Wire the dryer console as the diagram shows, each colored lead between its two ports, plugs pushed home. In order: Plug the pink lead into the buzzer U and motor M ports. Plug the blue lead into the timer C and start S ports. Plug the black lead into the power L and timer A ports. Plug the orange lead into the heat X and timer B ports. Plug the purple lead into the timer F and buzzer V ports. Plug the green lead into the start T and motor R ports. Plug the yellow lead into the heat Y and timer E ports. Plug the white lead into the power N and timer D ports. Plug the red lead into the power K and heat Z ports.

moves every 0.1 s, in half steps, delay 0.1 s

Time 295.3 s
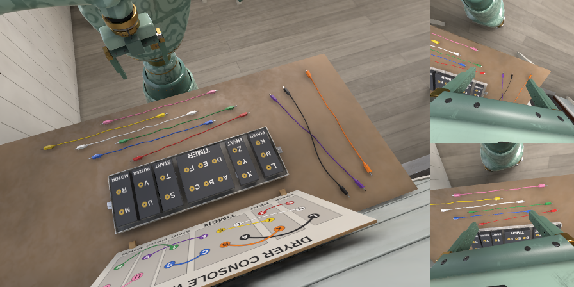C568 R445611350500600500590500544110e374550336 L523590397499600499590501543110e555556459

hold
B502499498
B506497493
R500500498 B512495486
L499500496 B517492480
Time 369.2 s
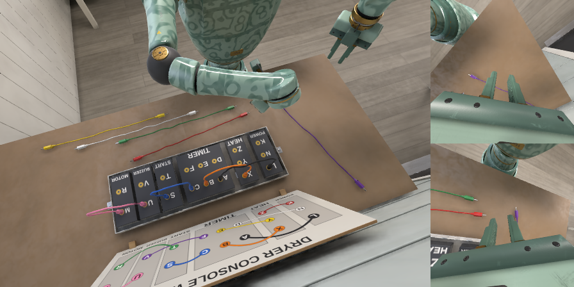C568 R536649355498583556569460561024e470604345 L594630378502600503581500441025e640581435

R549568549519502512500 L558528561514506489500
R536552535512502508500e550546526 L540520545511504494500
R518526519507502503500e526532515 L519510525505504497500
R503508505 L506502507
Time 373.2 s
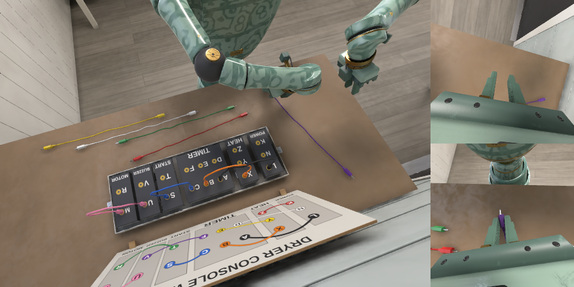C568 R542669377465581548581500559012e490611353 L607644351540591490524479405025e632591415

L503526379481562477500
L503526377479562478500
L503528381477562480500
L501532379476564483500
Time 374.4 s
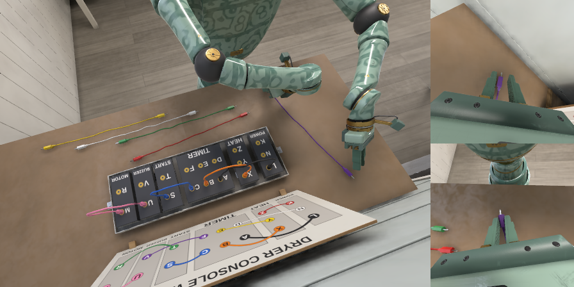C568 R542669377465581548581500559012e490611353 L609661292519564426427458446025e618617403

hold
hold
hold
L495508495515500485500
L488516490530500467500
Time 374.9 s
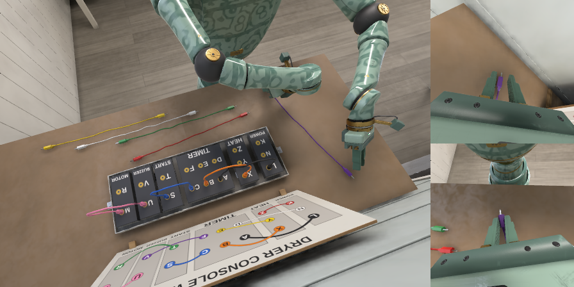C568 R542669377465581548581500559012e490611353 L609662292521567429425464444025e616616401

R498500500 L481520490532500458500
L484522491528500457500
L491526496517500472500
L496528499506498489500
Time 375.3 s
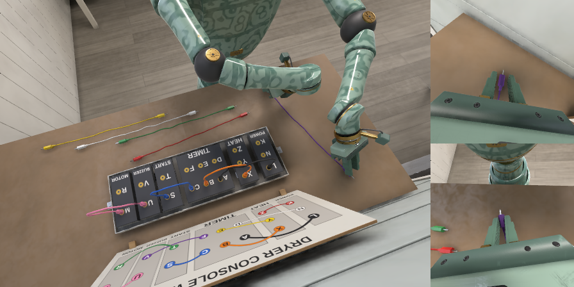C568 R542669377465581548581500559012e490611353 L606667290539571442420495440025e604615392

L500520502501498496500
L498506500
hold
hold
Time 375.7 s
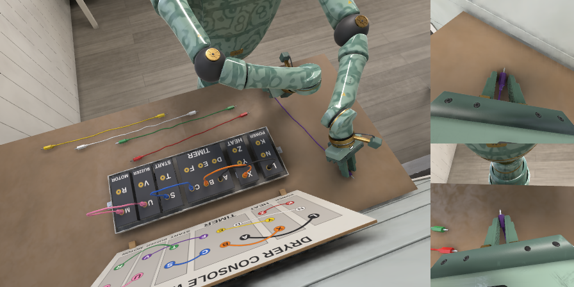C568 R542669377465581548581500559012e490611353 L606670290542571443420499440025e599617390

hold
hold
hold
L498500500500500502475
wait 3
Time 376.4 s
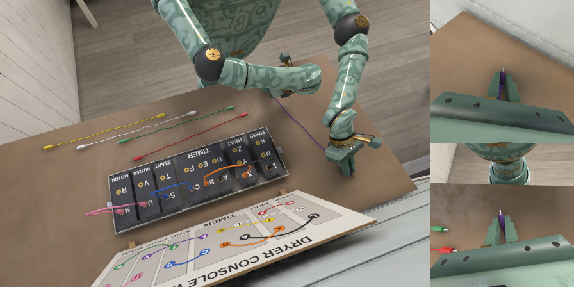C568 R542669377465581548581500559012e490611353 L606670290542571443420499439013e599617390

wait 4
R482478494493496495500 L500480518505484505500e501482496
R464458485485492489500 L500460539513464512500e498468492
R451444480481490486500 L497442554516452517500
R446442477480488484500 L493440565517444521500
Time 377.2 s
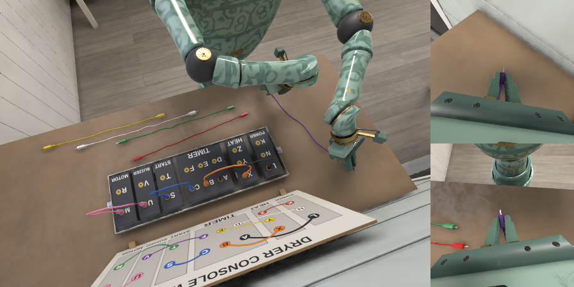C568 R535661374469587538578500563012e480605348 L605663297547578458436497423013e599612389

R443448473480486482500 L493446573518440525500
R442458469480486482500e420476480 L488456580516440525500
R442466467480488482500e417486485 L484462587512440526500
R442472465480488482500e416490489 L479468592508440529500
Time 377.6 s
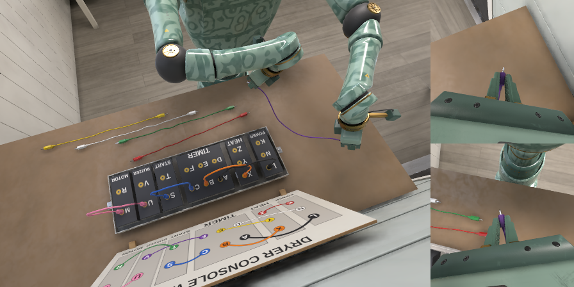C568 R523652367480596521571500570012e462599343 L602654314542590487476497403013e603607390

R445474464480488482500e417494495 L474470591506440529500
R452474465479488480500 L470470590502440530500
R456474466481486479500 L462472592500440531500
R460474467481486479500 L456472593498440529500
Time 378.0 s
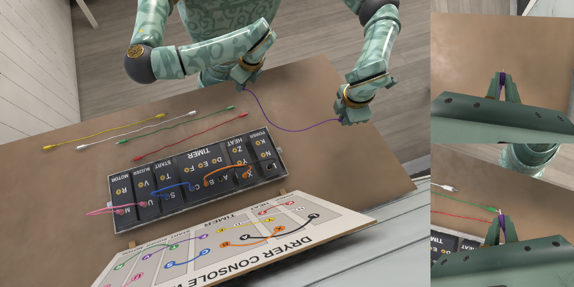C568 R513647360493600506565500576012e448598343 L596648331525597501514497401013e611603395

R467476468481488479500 L452472590494440530500
R471476471483488479500 L449472586490440529500
R476476474483488477500 L444472583487440527500
R479476478483488477500 L439472580485440526500
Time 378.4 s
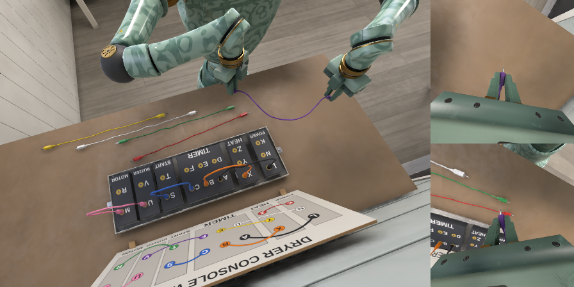C568 R506641352512599491556500583012e429602346 L584642352502600499561498421013e628595409

R481474479485488477500e446532524 L435472577480442523500
R486476481487488476500 L434472573480444521500
R488480484488490480500 L445476561483452516500
R492486489491494488500 L462484543488466511500
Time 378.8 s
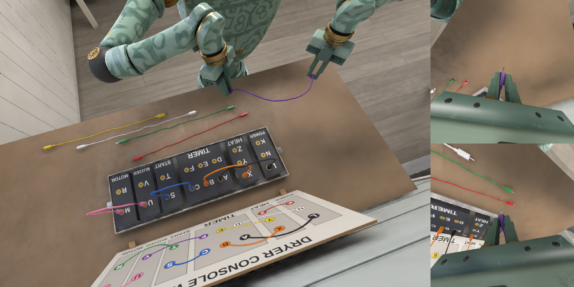C568 R502636348530594483549500587012e418608352 L571636367491598482588499452013e634591419

R495494495496496493500 L481492525493482506500
hold
hold
hold
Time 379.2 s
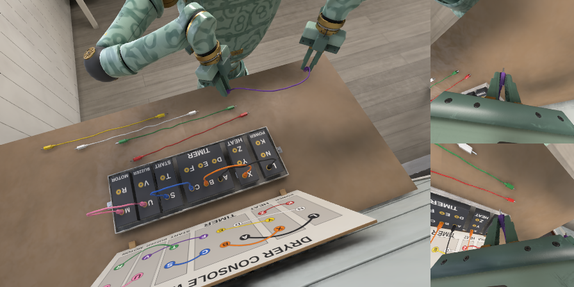C568 R502635347534592482547500588012e415609353 L568635370491597479591500459013e634590420

hold
R500498500 B500496500
B500490500
B500482500
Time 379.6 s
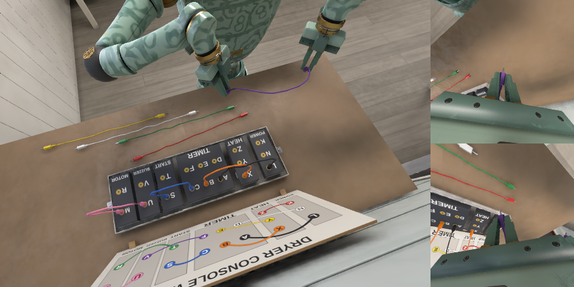C568 R500635347533593482547500588012e413609352 L567635369490597479591500459013e633590419

B500474499
B500467499
B500460500
B500455500
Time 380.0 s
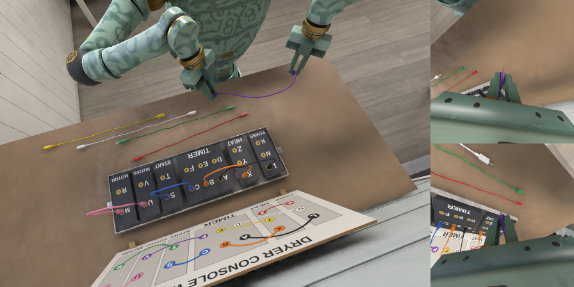C568 R487635342533593482547500588012e400609348 L553635365490597479591500459013e619590415

B500450500
B500446499
B500443499
B500441499
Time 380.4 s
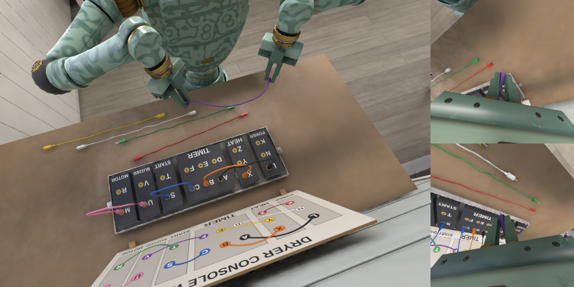C568 R464635335534593482547500588012e377609341 L530635357490597479591500459013e597590407

B500439500
B500440500
B501440499
B501443499
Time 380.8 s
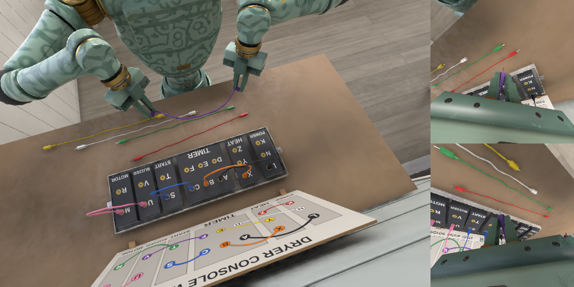C568 R441635327534593482547500588012e358609334 L508635350490597479591500459013e577590401

B500447500
B500451500
B500455499
B500462499
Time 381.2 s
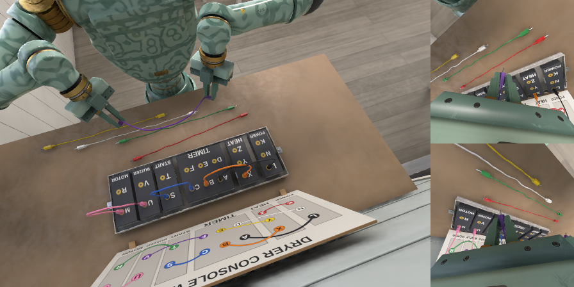C568 R417635319534592482548500588012e330609325 L483635341491597479591500459013e550590391

B500468500
B500475500
B500483500
B500491500
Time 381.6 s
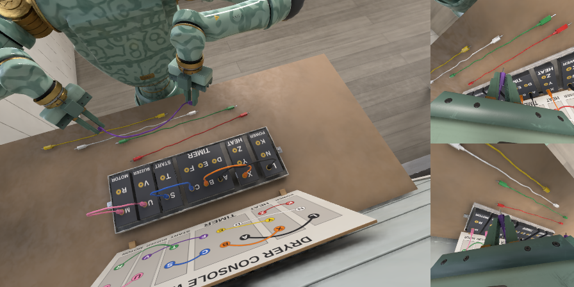C568 R406635315534592482548499588012e319609322 L472635337491597479591500459013e539590387

hold
hold
hold
hold
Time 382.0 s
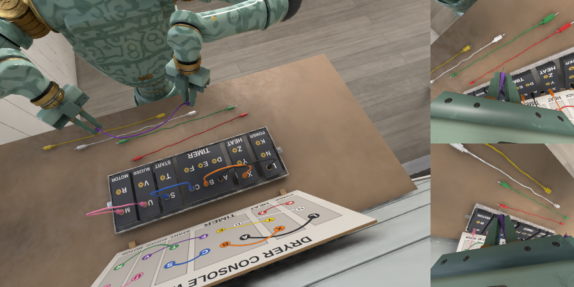C568 R406635315533593482548500588012e319609322 L472635337490597479591500459013e539590387

hold
hold
hold
R523502475496502493500 L495502464493498504500
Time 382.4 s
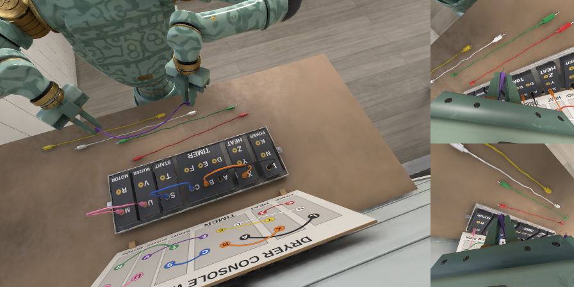C568 R405635315534593482548500588012e319609322 L472635337490597479591500459013e539590387

R548506445490506484500 L488504425483496508500
R566510425487508478500 L486508395478494511500
R572510417485508477500 L483508383472492512500
R578512412482508473500 L482512377468492513500
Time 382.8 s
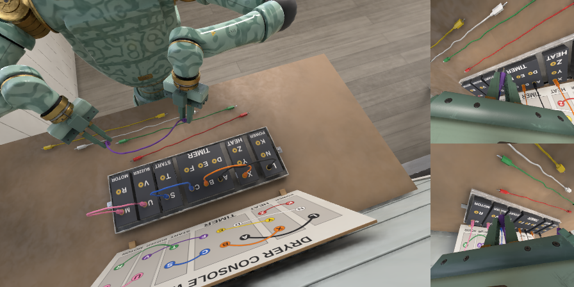C568 R419637300545585474552499585012e327618320 L469637316485592464593501463013e534597380

R574520413479508470500e545574509 L487520382466494513500
R558546416474508465500 L497544396461496516500
R540568428474506463500 L505566415457498517500
R521564455478502472500 L506564452464498512500
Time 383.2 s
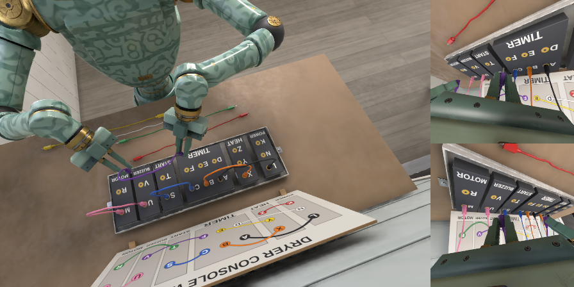C568 R432647282562567459556499583012e333636325 L468646294477577441594502466013e531613378

R506548482486500484500 L505546483479500506500
R500524498494500493500 L502524498
R498508500 L500508500496500501500
hold
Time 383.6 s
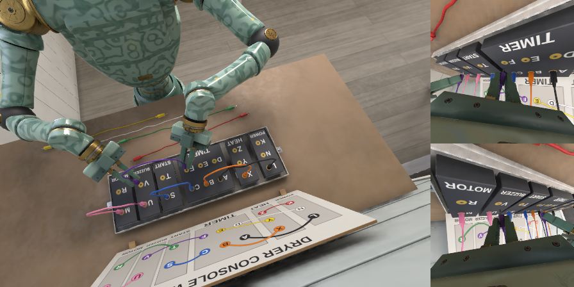C568 R433653280567560455556500583012e332642330 L469653291475571434594501466013e531620381

hold
hold
hold
hold
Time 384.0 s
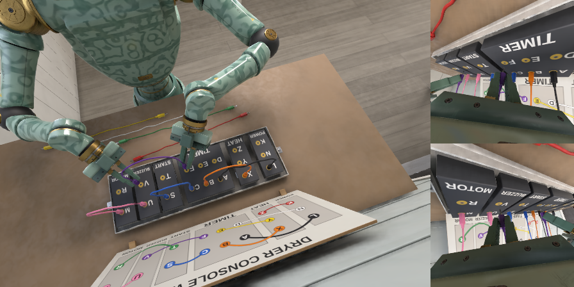C568 R433653280567560455556500583012e331642330 L469653291475570433594501466013e531620382

hold
hold
R500510500 L500510500
R500520500 L500520498
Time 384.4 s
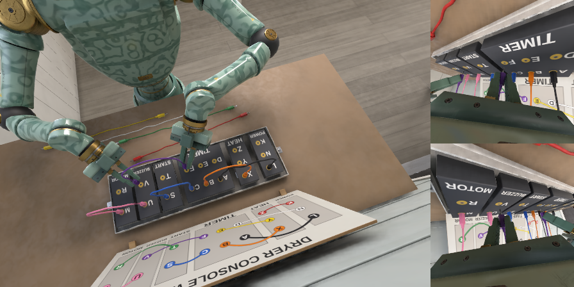C568 R433654280567560455556500583012e331642330 L469654291475570433594501466013e531620382

R500524502 L500522500
R500520500 L498520502
L498512502
R500506500500500500500 L500506502502500500500
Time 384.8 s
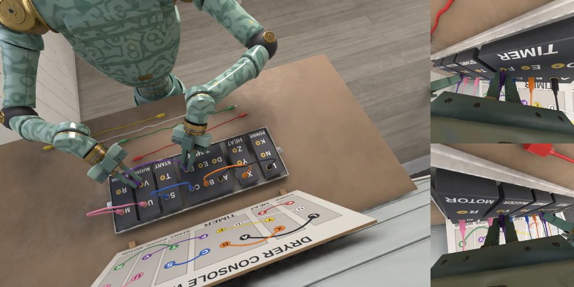C568 R433658280567559455556500583012e331644331 L469657291475570433594501466013e531622382

hold
hold
hold
R500506500 L500512502
R500510500 L500520502
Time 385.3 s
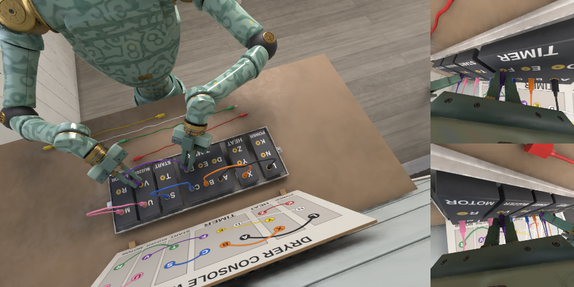C568 R433658280567559455556500583012e331644332 L469658291475570433594501466013e531623382

R500512500 L500526502504500499500
R500514500 L500532500
R500514500 L500526500
hold
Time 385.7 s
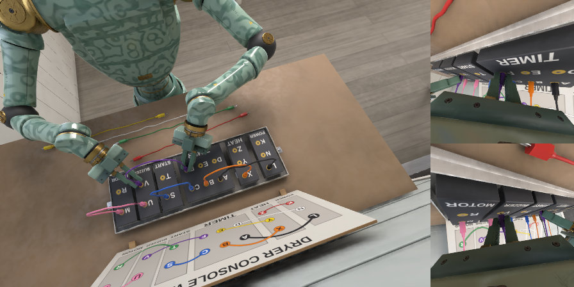C568 R433659280568558454556500583012e331645332 L469660291475569432594501466013e530624383

hold
R500514500 L500522502
R500524500 L500514502
R502532500505500505500 L500504502504500499500
R500528500 L500502502
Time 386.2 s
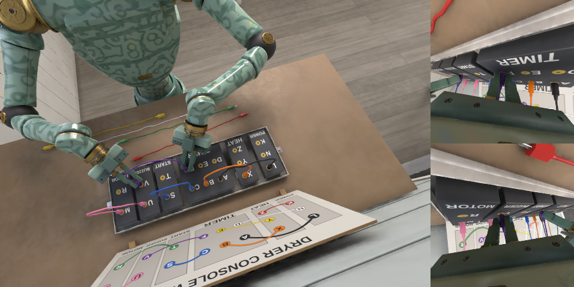C568 R433660280568558454556500583012e331645333 L469660291475569432594501466013e530624383

hold
hold
hold
hold
R500512502503500505500 L500500502
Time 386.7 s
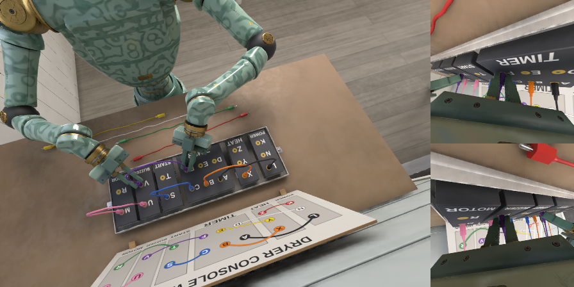C568 R433660280568558454556500583012e331645333 L469660291475570433594501466013e530624382

R500500502503500504500 L500498502
R500498502 L500496502
hold
R500496502
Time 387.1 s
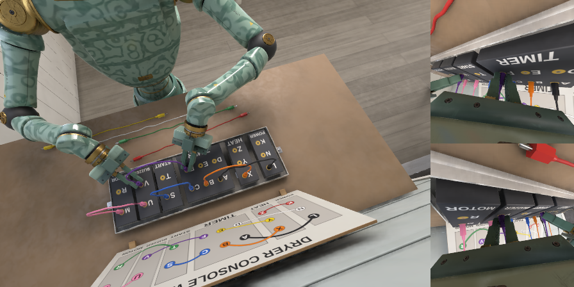C568 R433660280567559455556500583012e331645332 L469660291475570433594501466013e530624382

hold
hold
R500498502500500500512 L500496502500500500512
hold
hold
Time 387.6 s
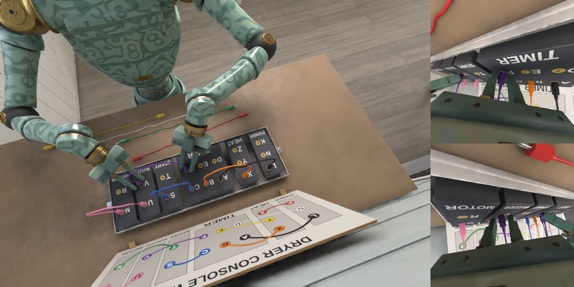C568 R433660280567559455556500583024e331644332 L469659291475570434594501466025e530623382

hold
hold
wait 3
L498502500
hold
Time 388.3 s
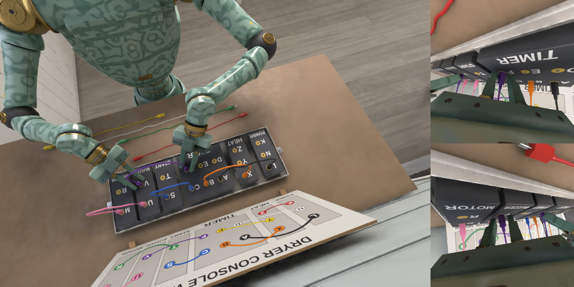C568 R433660280567559455556500583024e331645332 L469659291475570434594501466025e530623382

hold
hold
R488476509 L505476513
R475450518501500504500 L510450527504504499500
R459434529506500517500 L518434545518518496500
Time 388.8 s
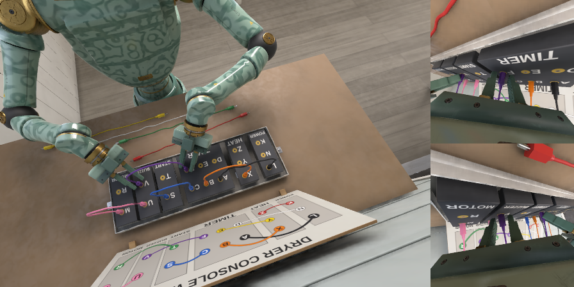C568 R432658280567559455556499583024e330644332 L469658291475571434594501466025e531623383

R449432539513498532500 L525434560532532495500
R449442541515496542500 L530444565542540493500
R454458542514494548500 L532460565545544491500
R462480543513492550500 L534478562544546487500
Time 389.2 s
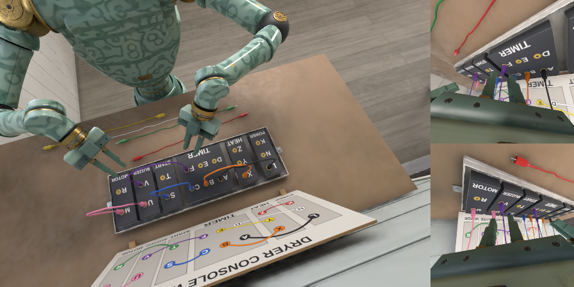C568 R421643289550577462554507584024e327625322 L475643305465585460583508445025e537606385

R471496545511492551500 L538494562546546484500
R479510545507490554500 L539508561545544482500
R483520546505488554500 L543516556544542478500
R483522546503488554500 L545520558544542474500
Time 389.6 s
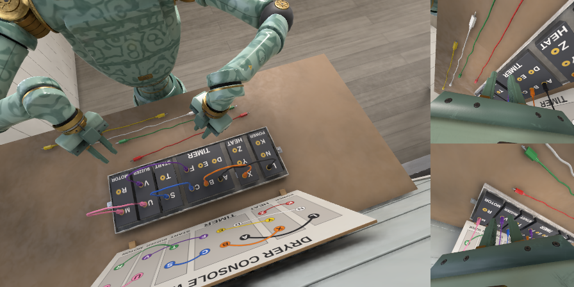C568 R415643299519593469542521588024e336611315 L483643319470595502563521425025e534598380

R483522546501486555500 L545520558541540471500
R484524548499484555500 L545520560540540467500
R484524550497482556500 L548522561539540463500
R484526550495480556500 L548526561534538460500
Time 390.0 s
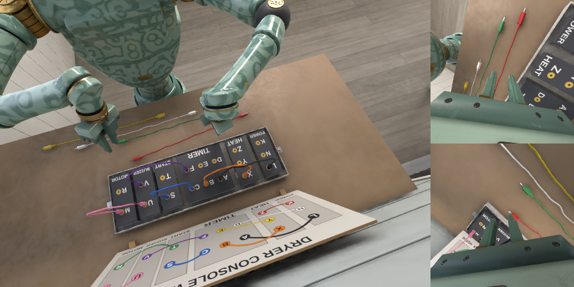C568 R411648308487594469523533592024e347601312 L492648330493594533546532417025e530594375

R484530550494478557500e603438505 L548528561532536458500e475470477
R484538550494476557500e618442516 L548536561527534455500e470468476
R484542548493476555500 L545540560523534454500e470482476
R484538540493478544500 L539536551516528462500
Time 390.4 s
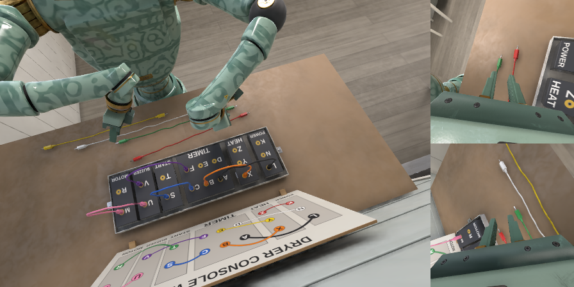C568 R407657320452576457486541590024e377587314 L503656345538577551534540415025e524588369

R489530527494484530500 L525528533509518474500
R495518515497492515500 L512516518505510485500
L503504505
hold
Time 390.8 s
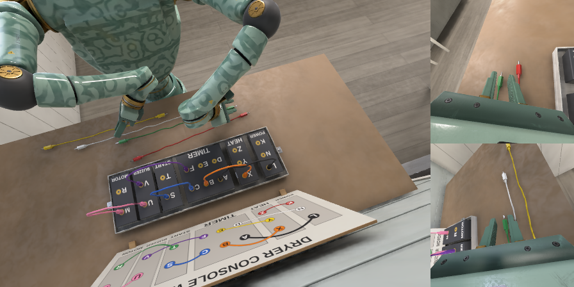C568 R405662325443564449469541586024e386588317 L508661351557565550530541414025e522589367

hold
R500498500500500500500
hold
hold
R498500502
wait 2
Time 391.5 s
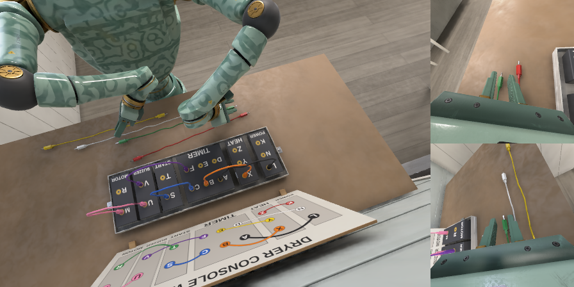C568 R405662325443564449469541586024e386588317 L508661351556565551530541414025e522589367

R501510494524500505500e479512490 L496510509476498495500
R503520485545498511500e464530483 L493518516455496489500
R505522483550500516500e468538486 L493522516450498484500
R503524485545500517500e491530496 L493524514455498481500
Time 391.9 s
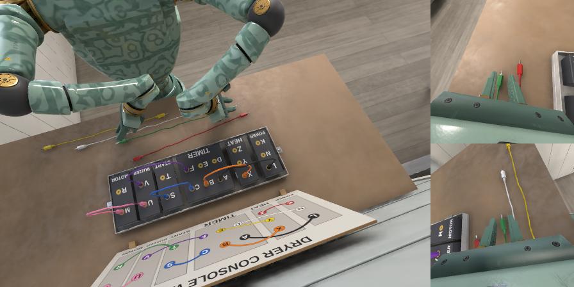C568 R406665323439570464467519593024e382591315 L508664353560571536534519408025e525589370

R502530489529500512500 L496530511471500488500
R501534496 L499532506489500494500
R500522500 L500520502
L498506500500500500500
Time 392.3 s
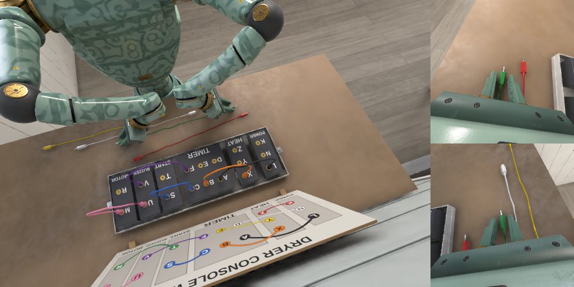C568 R406671321433570477467499594024e382598315 L507670355566571524535499406025e525592370

hold
hold
hold
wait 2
R498504502500500500476 L498504500500500502476
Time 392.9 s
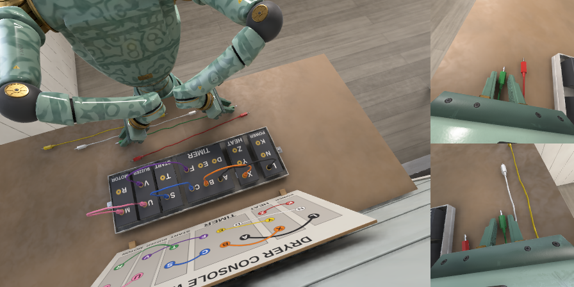C568 R406671321433570477467499594024e382598315 L507670355566571524535499406024e525592370

hold
hold
R500504500
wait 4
R500474492505514485500 L487474486495488513500
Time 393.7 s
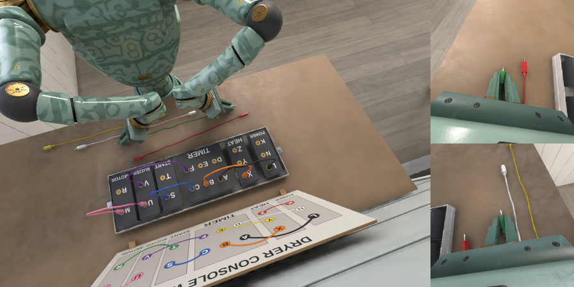C568 R406671321432570477467499594012e382598315 L507670355566571524535499406013e525592370

R501442484508528472500 L474442473489476525500
R497424478507538464500 L459426462484470532500
R499426474504542460500 L450428455481466535500
R500436469502544459500e405482494 L447438450477464536500
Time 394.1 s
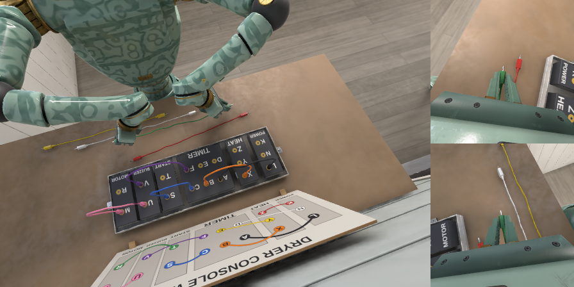C568 R406659317447584494489500599012e364588312 L500658348546585526551499414013e528583375

R501448465499544457500 L444450446475464536500
R500454463495544456500 L441456445473464534500
R501456465491544457500 L439458445470464531500e510504510
R501456465487544458500 L439458441465464530500
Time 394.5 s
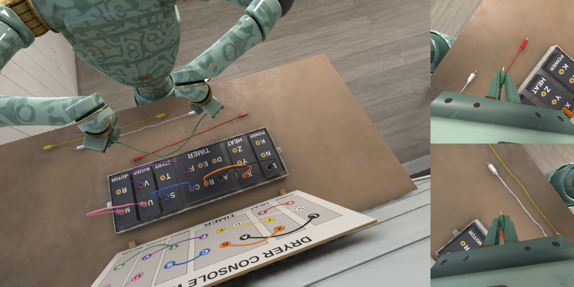C568 R407647309477597506522500597012e345588312 L487647336516597517573500432013e530581377

R502458461483542459500 L435462436463466528500
R505462454479540459500 L427464427461468527500
R506470450477536458500 L422470420458472525500
R509480445475526458500 L417480409456478524500
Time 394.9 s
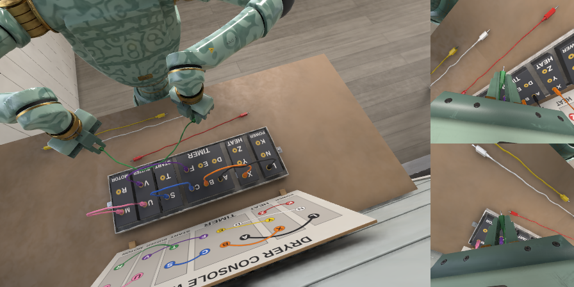C568 R408638300509599494552500586012e329591316 L472638321494599490588501453013e528582375

R512492440474516463500 L416492403457486521500
R517508437475508467500 L418506403459494519500
R521522434473502467500 L424520400459498517500
R525550433470500463500 L447546405455500518500
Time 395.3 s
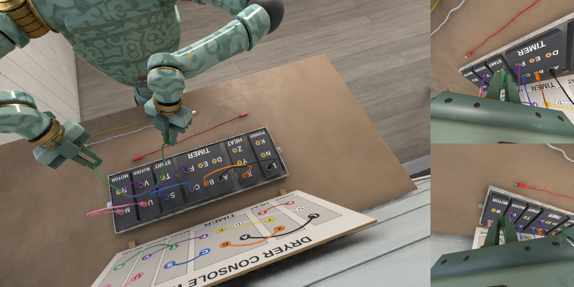C568 R411638286535590474561499579012e322600319 L455637299481590460592502461013e520590366

R524572438469500461500 L471568420453502520500
R518568459475498470500 L488568453463502516500
R509550484485498485500 L499552484479500508500
R502528500 L500528498490500502500
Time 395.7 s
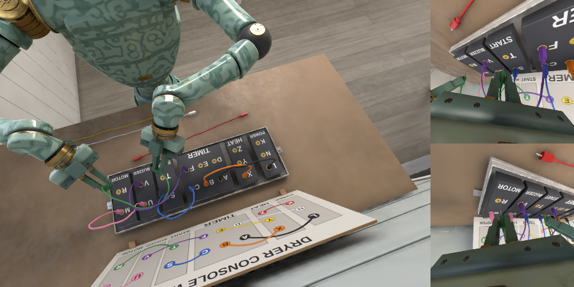C568 R415651274555573459561499579012e317614324 L450650285472572437592502461013e521608367

R501512504500500498500
hold
hold
hold
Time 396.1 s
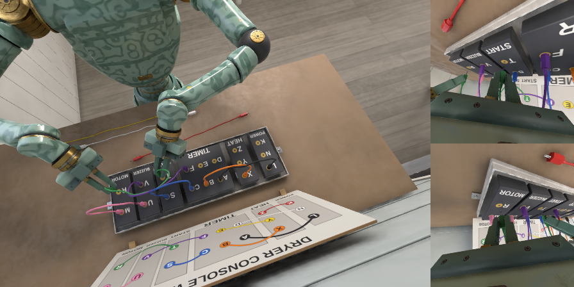C568 R415654275556571458561499579012e317615324 L450652284472571435592501461013e521609367

L498500502
hold
hold
hold
